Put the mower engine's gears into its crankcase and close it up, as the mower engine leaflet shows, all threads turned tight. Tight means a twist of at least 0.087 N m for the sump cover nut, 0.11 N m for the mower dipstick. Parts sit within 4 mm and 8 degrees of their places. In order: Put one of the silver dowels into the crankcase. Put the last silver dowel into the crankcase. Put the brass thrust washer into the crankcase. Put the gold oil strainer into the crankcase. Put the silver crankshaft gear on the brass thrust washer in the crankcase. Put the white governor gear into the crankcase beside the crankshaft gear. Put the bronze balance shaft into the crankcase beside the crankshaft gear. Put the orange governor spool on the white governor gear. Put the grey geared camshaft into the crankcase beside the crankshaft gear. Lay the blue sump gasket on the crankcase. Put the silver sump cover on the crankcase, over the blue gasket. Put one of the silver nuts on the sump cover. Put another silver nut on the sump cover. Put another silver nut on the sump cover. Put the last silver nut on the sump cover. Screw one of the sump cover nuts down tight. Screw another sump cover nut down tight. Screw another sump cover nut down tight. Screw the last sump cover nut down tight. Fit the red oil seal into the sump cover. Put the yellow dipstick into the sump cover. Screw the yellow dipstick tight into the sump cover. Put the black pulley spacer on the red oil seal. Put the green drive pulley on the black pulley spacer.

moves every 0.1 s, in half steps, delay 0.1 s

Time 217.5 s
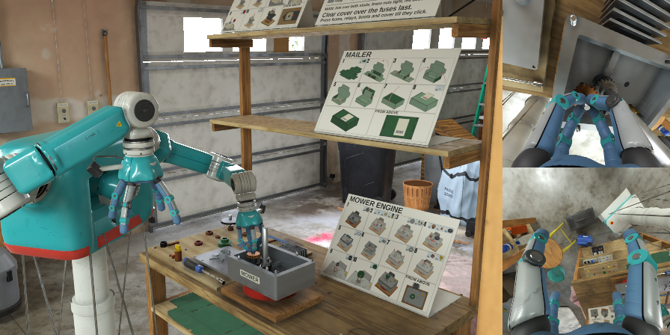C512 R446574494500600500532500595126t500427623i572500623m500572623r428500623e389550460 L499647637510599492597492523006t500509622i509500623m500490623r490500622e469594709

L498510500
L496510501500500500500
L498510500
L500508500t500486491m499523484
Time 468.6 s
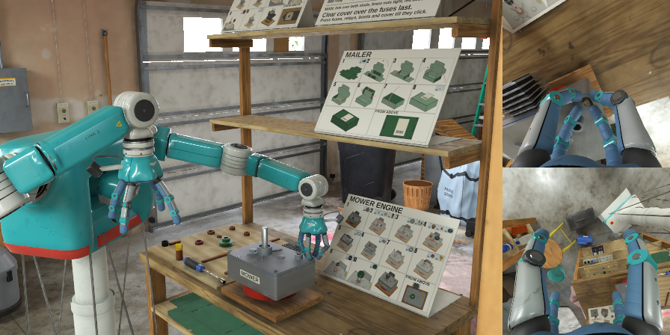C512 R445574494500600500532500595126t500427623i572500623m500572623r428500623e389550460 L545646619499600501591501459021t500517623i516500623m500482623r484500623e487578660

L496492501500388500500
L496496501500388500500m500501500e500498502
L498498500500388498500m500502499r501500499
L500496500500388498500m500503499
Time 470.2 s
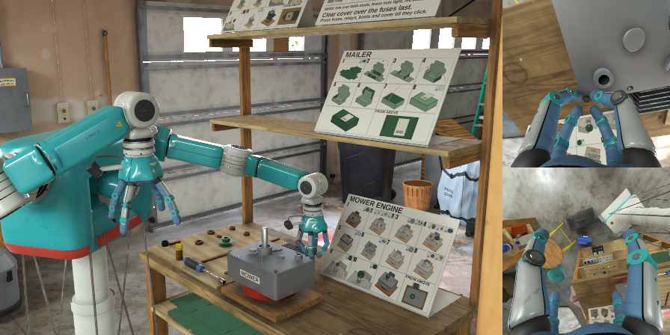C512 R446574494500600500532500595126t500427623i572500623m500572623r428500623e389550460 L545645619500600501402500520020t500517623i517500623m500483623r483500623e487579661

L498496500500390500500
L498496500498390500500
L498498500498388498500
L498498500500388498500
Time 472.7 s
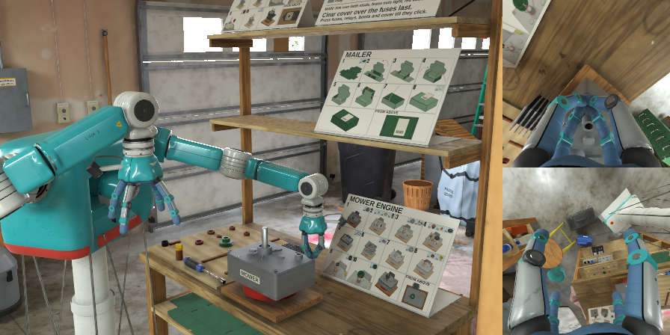C512 R445574494500600500532500595126t500427623i572500623m500572623r428500623e389550460 L545646619499600501557501418001t500507621i506500621m500493622r492500622e486581660

L498506500500600500500t500497499i493500497m500508496r508500496
L498508502500612500500t500496498i492500495m500509495r509500495e501498504
L498508502500614500500t500495497i490500494m500510494r511500494e500496502
L498508502502612500500t500494496i489500493m500512493r512500493
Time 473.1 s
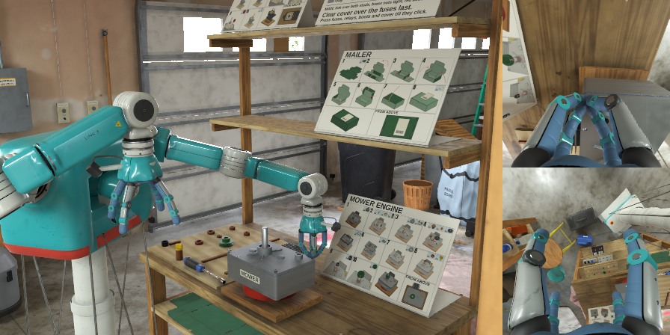C512 R445574494501600500532500595126t500427623i572500623m500572623r428500623e389550460 L545646619500600501487501401001t500507622i506500621m500493622r492500622e487581660

L498508502502612500500t500493496i488500493m500513493r513500493
L498508502502612502500t500493496i486500492m500514492r514500492
L498508502502614502500
L498508502500614502500t500493496
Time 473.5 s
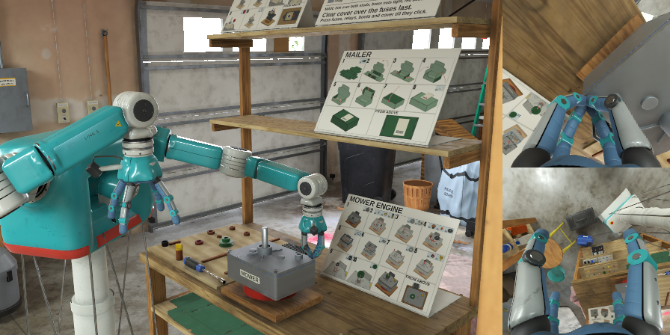C512 R445574494501600500532500595126t500427623i572500623m500572623r428500623e389550460 L545646619500600501418501443000t500507621i507500621m500494622r492500622e487580660

L499510504500614500500
L499510504502612500500e500498502
L499510504502612500500e502498500
L501510504502612502500e499500496
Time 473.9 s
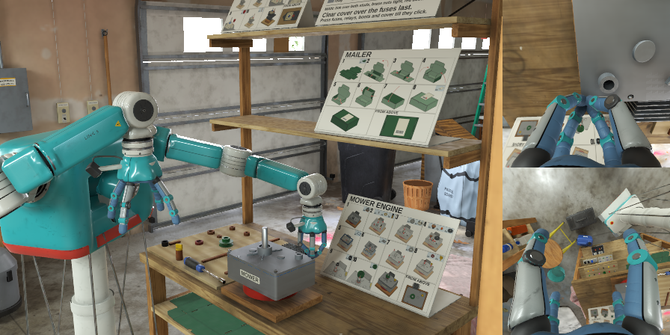C512 R445574494501600500532500595126t500427623i572500623m500572623r428500623e389550460 L544646619500600501403500523000t500506621i507500621m500494622r492500622e487579661

L501510504502614502500e499500494
L501510504502612500500
L501510504502612500500
L501510504502612500500
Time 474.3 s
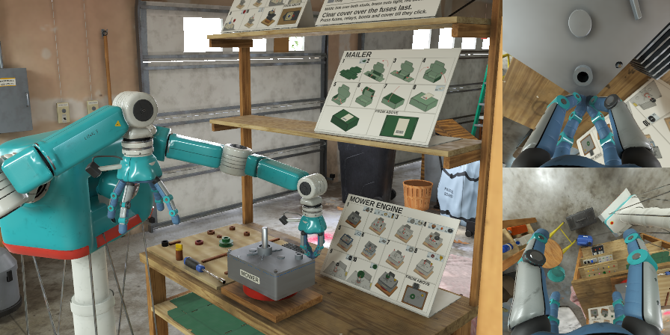C512 R445574494501600500532500595126t500427623i572500623m500572623r428500623e389550460 L544646619500600500453500588000t500506621i507500622m500494622r492500622e487578660

L501510504502614502500
L501510504502614502500t500499502i503500501m500497501r497500501
L501510504502612500500
L501510504500612500500
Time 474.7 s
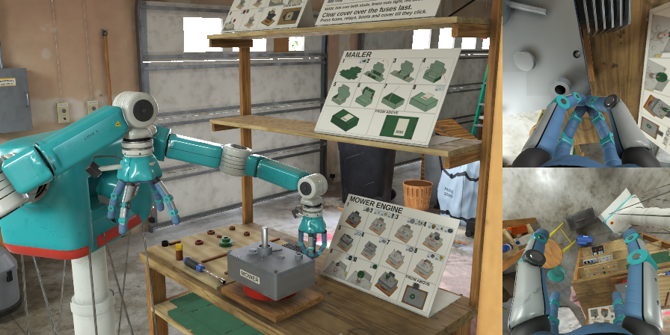C512 R445574494501600500532500595126t500427623i572500623m500572623r428500623e389550460 L544646619500600501535499594000t500506622i508500622m500493622r491500622e487578660

L500510502500612500500t500498502i502500501e500500500
L498512500502612500500t500500499i496500498m500504498r504500498e500498500
L498512498502614500500t500496498i489500495m500511495r511500495e501500496
L496512499500614502500t500492494i482500490m500517490r517500490
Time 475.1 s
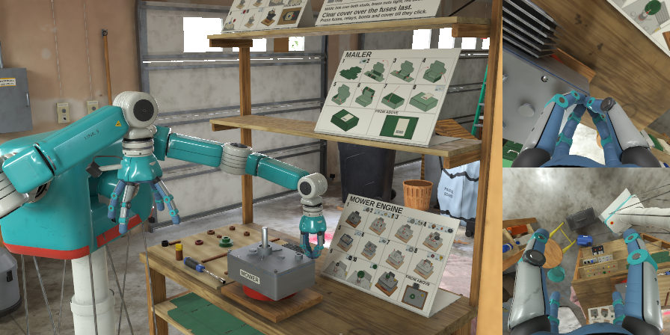C512 R445574494501600500532500595126t500427623i572500623m500572623r428500623e389550460 L545646619501600501593499537000t500504622i510500623m500491623r490500623e487577661

L498510500500614502500m500517491r516500491
L498512502502614502500
L498512502502588500500
L498512502500542500500
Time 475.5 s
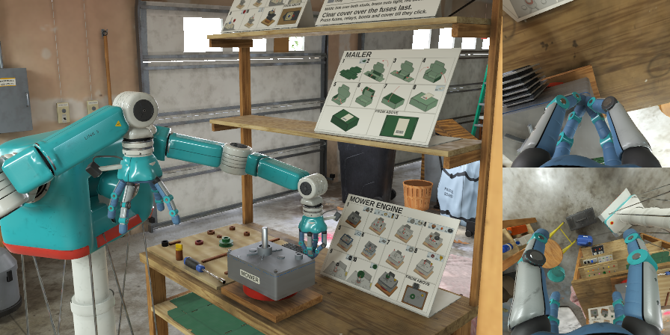C512 R445574494501600500532500595126t500427623i572500623m500572623r428500623e389550460 L545646619500600501590500457000t500504622i508500622m500493622r492500622e487577660

hold
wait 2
Lt500493496i487500493m500513492r512500493
Lt500501499i496500497m500504496r504500497
Lt500509501i506500500m500494500r495500501
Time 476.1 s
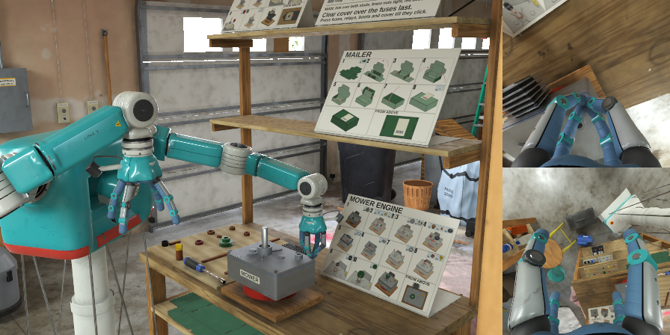C512 R445574494501600500532500595126t500427623i572500623m500572623r428500623e389550460 L545646619500600501585500448000t500504622i508500622m500493622r492500622e487577660

Lt500512502i509500501m500490501r491500502
Lt500513503m500489502
Lt500512503m500490502
Lt500504501m500493502r494500502
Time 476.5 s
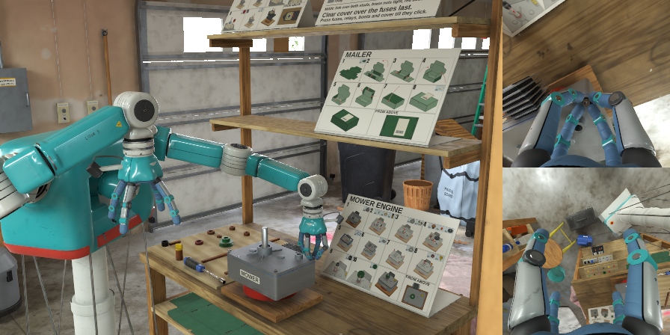C512 R445574494500600500532500595126t500427623i572500623m500572623r428500623e389550460 L545647619500600501585501448016t500516623i515500623m500486622r488500622e487578660

Lt500501500m500494502r494500502
L498498500500476500500t500498499m500494502r493500502
L498490500500432500500r493500502
L498488500500400500500t500499500m500496502r494500502
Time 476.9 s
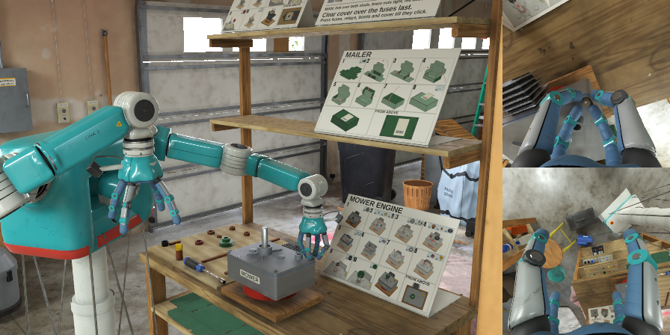C512 R445574494500600500532500595126t500427623i572500623m500572623r428500623e389550460 L545646619500600501592501461022t500518623i517500623m500482623r483500623e487578660

L496492501500390500500r499500500e500494502
L496496499498388500500m500499501r502500499
L498496500498388498500r503500499
L498496500500388498500m500502500
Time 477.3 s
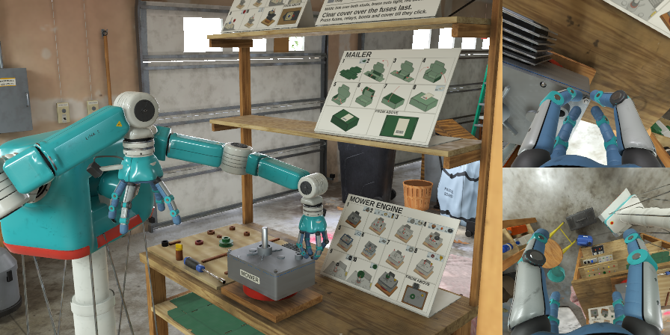C512 R445574494500600500532500595126t500427623i572500623m500572623r428500623e389550460 L545645619500600500591500541024t500517623i517500623m500480624r481500623e487577661

L498498500500388500500m500503499
L498498500500388500500m500503499
L498496500498388500500e500500500
L498496500498388500500
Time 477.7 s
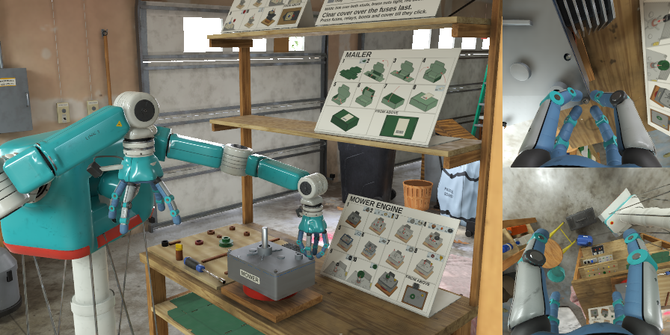C512 R445574494500600500532500595126t500427623i572500623m500572623r428500623e389550460 L545645619500600501530499595021t500517623i517500623m500482623r483500623e487578661

L498496502500388500500
L498498500500388500500
L500496500500388498500e498498502
L498496500498388498500
